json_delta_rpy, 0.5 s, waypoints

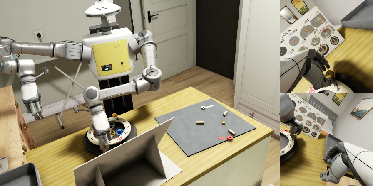R 523 -417 209, 0 0 -100, 100 1 0, 38, tips 14 23 134, 26 78 135, 7 78 136, -11 43 71. L 676 -161 62, 0 0 -100, -98 -18 1, 30, tips 15 -27 134, 26 -73 135, 7 -74 135, -11 -44 71. Base. Camera 1544 -125 762, -86 17 -48, 25 96 -11

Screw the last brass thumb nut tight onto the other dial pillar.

{"right": {"position": {"x": -0.5, "y": -1.2, "z": -0.2}, "rotation": {"roll": 0.0, "pitch": -0.1, "yaw": -0.2}, "thumb": {"thumb_x": 0.2, "thumb_y": 0.0, "thumb_z": 0.0}, "index": {"index_x": 0.0, "index_y": 0.4, "index_z": 0.0}, "middle": {"middle_x": 0.0, "middle_y": 0.7, "middle_z": 0.0}, "ring": {"ring_x": 0.0, "ring_y": 0.0, "ring_z": -0.8}}, "left": {"position": {"x": -3.4, "y": -4.4, "z": -0.5}, "rotation": {"roll": 0.2, "pitch": 0.0, "yaw": 0.0}, "thumb": {"thumb_x": 0.3, "thumb_y": -0.4, "thumb_z": -0.4}, "index": {"index_x": 0.0, "index_y": 0.2, "index_z": 0.0}, "middle": {"middle_x": 0.0, "middle_y": 0.6, "middle_z": 0.8}, "ring": {"ring_x": 0.0, "ring_y": -0.3, "ring_z": -0.7}}, "base": {"forward": 0.0, "left": -0.1, "turn_left": 0.0}}
